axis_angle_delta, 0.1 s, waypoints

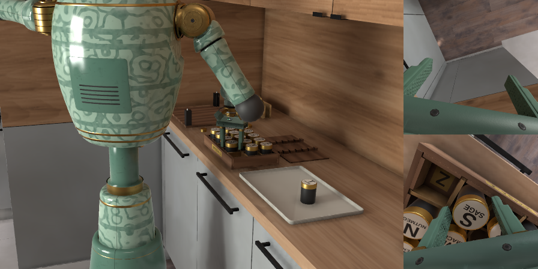R 299 -322 64, 0 -1 -100, 26 97 -1, 62. L 425 369 364, 0 0 -100, 0 100 0, 110. Base. Camera -1504 -577 674, 93 19 -30, 21 -98 1

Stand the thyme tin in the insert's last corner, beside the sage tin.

right position: -0.1 0.1 1.4; rotation: 0.41 -0.91 -0.04 0.2
left position: -0.1 0.0 0.0
base: 0.0 0.0 0.0
